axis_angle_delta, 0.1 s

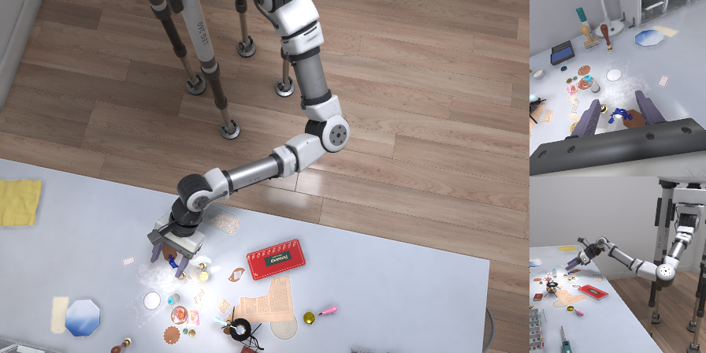R 525 -581 44, 30 -77 -57, -93 -36 0, 60. Camera 635 -348 893, -15 11 -98, 63 77 -1

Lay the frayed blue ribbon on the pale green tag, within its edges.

position: 0.1 -0.3 -0.3; rotation: -0.84 0.29 0.46 0.6
